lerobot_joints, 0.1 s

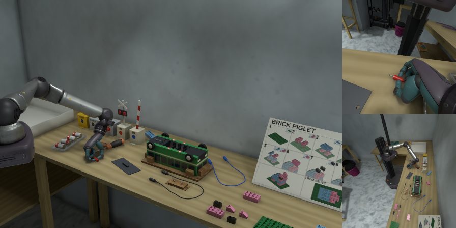R joints -62 91 -60 75 50 91 172, 436 133 -4, 9 -39 -92, -97 -22 0, 1, tips 18 34 106, 19 57 108, 7 44 68, -10 40 60, -21 40 54. Torso joints 761. Base. Camera 80 -1593 943, 37 85 -37, 92 -40 0
{"j1.pos": -62.2, "j2.pos": 91.2, "j3.pos": -60.5, "j4.pos": 74.8, "j5.pos": 50.4, "j6.pos": 91.0, "j7.pos": 172.1, "grip.pos": 1, "thumb_x.pos": 17.6, "thumb_y.pos": 34.5, "thumb_z.pos": 105.5, "index_x.pos": 19.0, "index_y.pos": 57.5, "index_z.pos": 107.8, "middle_x.pos": 6.7, "middle_y.pos": 44.0, "middle_z.pos": 67.6, "ring_x.pos": -9.6, "ring_y.pos": 39.9, "ring_z.pos": 60.2, "little_x.pos": -21.0, "little_y.pos": 39.8, "little_z.pos": 54.5, "t1.pos": 760.9, "forward.pos": 0.0, "left.pos": 0.0, "turn_left.pos": 0.0}

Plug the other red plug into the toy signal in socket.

{"j1.pos": -62.5, "j2.pos": 90.2, "j3.pos": -61.0, "j4.pos": 75.3, "j5.pos": 49.6, "j6.pos": 91.4, "j7.pos": 171.5, "grip.pos": 0, "thumb_x.pos": 19.4, "thumb_y.pos": 44.1, "thumb_z.pos": 100.9, "index_x.pos": 20.6, "index_y.pos": 46.7, "index_z.pos": 101.9, "middle_x.pos": 6.7, "middle_y.pos": 43.9, "middle_z.pos": 65.0, "ring_x.pos": -9.7, "ring_y.pos": 40.4, "ring_z.pos": 57.6, "little_x.pos": -20.7, "little_y.pos": 39.8, "little_z.pos": 53.6, "t1.pos": 760.9, "forward.pos": 0.0, "left.pos": 0.0, "turn_left.pos": 0.0}
